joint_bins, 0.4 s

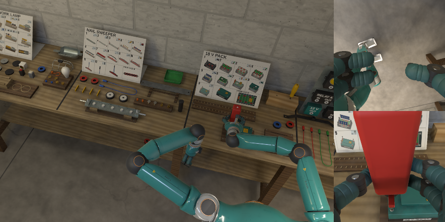R joints 133 14 -102 77 -132 74 17, 639 141 212, 93 -2 -38, -1 -100 2, 35, tips 0 -25 145, 12 27 147, -12 27 146. L joints 131 105 -96 130 -68 90 29, 344 324 172, 0 0 -100, 93 -36 0, 33, tips 0 26 129, 12 -24 131, -12 -24 131. Torso joints 438. Base. Camera -485 337 1485, 64 10 -76, 22 -97 6

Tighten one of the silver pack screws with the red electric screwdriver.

128 128 128 128 128 128 128 41 128 128 128 128 128 128 128 128 128 128 128 128 128 128 128 128 68 128 128 128 128 128 128 128 128 128 128 128 128 128
